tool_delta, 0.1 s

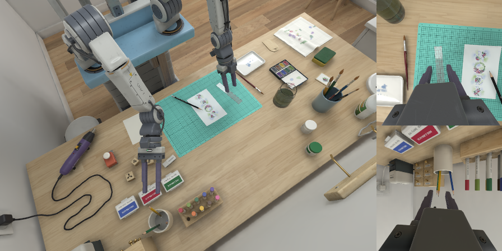R -174 668 88, -2 36 -93, 100 -8 -5, 32. L 135 781 557, 22 94 -26, -75 0 -66, 37. Camera 839, -7 90 42, 100 8 0

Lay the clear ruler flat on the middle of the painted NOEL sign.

R500500500500500500500 L496500515
